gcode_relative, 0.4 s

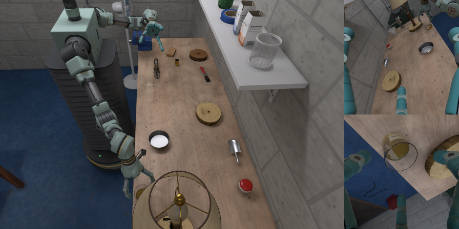R 339 -778 124, 16 -31 -94, 44 -83 35, 104, tips 0 -59 146, 52 30 147, -52 30 147. L 445 -40 395, 9 -99 -13, -100 -8 -3, 142, tips 0 82 147, 71 -41 147, -71 -41 147. Camera 432 -1127 1005, 8 64 -76, 100 -9 3

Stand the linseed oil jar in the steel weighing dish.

T1 G91 G1 X7.1 Y-9.5 Z-39.6 A0.0 B0.0 C0.0 S94.4
T1 M100 (thumb) 0.0 -1.1 0.1
T1 M100 (index) -1.5 -0.8 0.0
T1 M100 (middle) 1.5 -0.8 0.0
